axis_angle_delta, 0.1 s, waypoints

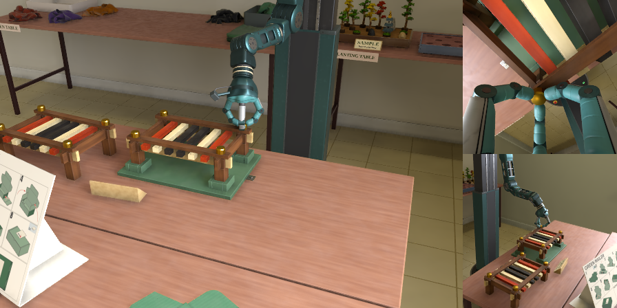R 468 -57 867, -1 0 -100, -96 -30 1, 20, tips 0 -20 135, 15 8 136, -16 9 136. Base. Camera 1688 377 1466, -82 -32 -47, -36 93 0

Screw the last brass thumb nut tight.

position: 0.0 0.1 -0.3; rotation: -0.03 -0.03 -1.00 17.3; gripper: 0.6; thumb: 0.0 2.0 -1.6; index: -2.2 -1.4 -2.1; middle: 2.3 -1.7 -2.4
base: 0.0 0.0 0.0
